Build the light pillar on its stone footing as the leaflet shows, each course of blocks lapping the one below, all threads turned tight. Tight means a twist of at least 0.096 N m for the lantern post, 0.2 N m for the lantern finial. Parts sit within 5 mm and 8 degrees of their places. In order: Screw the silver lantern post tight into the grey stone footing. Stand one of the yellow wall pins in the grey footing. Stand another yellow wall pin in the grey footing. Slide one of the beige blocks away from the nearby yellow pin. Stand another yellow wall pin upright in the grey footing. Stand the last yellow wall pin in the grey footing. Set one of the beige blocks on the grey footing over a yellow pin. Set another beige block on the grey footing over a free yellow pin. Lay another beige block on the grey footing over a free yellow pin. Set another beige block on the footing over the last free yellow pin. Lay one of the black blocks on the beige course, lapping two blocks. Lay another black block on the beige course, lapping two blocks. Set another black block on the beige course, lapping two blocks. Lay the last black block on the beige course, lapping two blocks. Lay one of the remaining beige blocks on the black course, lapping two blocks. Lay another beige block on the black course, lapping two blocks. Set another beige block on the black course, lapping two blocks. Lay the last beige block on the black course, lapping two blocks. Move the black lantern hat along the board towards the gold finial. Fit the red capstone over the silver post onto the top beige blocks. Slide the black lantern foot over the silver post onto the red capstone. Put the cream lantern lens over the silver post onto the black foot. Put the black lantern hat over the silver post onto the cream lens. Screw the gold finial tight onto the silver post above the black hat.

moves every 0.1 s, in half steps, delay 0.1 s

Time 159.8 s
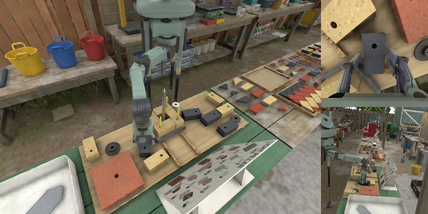C544 R482665350500600501400500497070e474608440

R500508500498500499460
R500498500500500500460
R500498500500500500460
R500500500500500500490
R500500500500500500490
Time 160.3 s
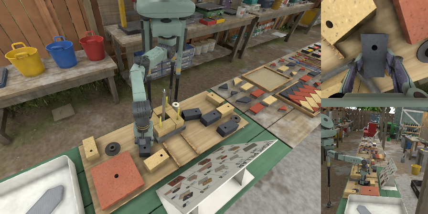C544 R482667350500600500400500496054e473609440

R500500500500500500490
R500496500
R500474500
R500446500
R498420504500504500500
R495410511500510500500
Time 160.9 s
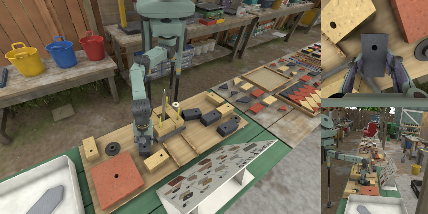C544 R482662350500600500400500496054e474607440

R485400524499522502500
R476394537499536502500
R473396549498546499500
R477398560499552497500
R493412578501556498500
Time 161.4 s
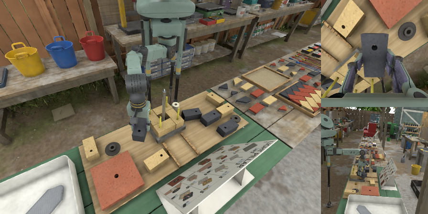C544 R477638357499600500402499521054e469594446

R513432592502560501500
R535458602502558501500
R551478606501556498500
R558494600501550498500e451488560
R559502592503546499500e460498548
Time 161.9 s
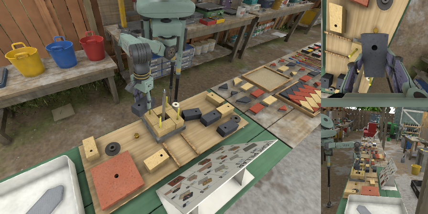C544 R482623381499600499425500567054e454581465

R550508567503536499500e477500529
R538512540501524498500e486506512
R523508518501512498500e493510501
hold
hold
